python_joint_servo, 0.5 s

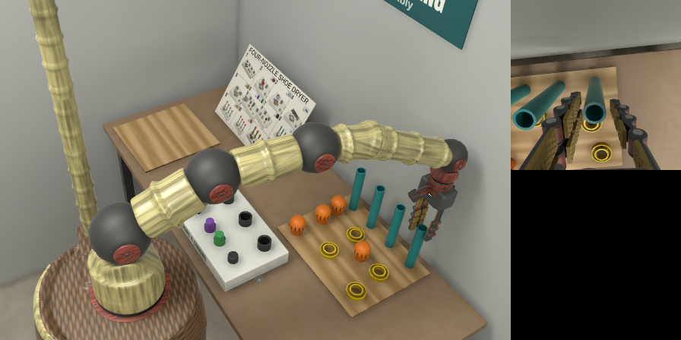R joints -3 63 12 39 0 66 -7, 854 43 926, -1 0 -100, 17 -98 0, 39. Torso joints 295. Base. Camera 27 -809 2144, 25 68 -69, 95 -31 4
arm.servo_j([-0.050, 1.102, 0.216, 0.677, 0.000, 1.153, -0.124])
arm.gripper.move(0.039)
torso.move(0.295)
base.move(0.000, 0.000, 0.000)

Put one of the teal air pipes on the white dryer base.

arm.servo_j([-0.049, 1.100, 0.222, 0.682, 0.004, 1.137, -0.127])
arm.gripper.move(0.026)
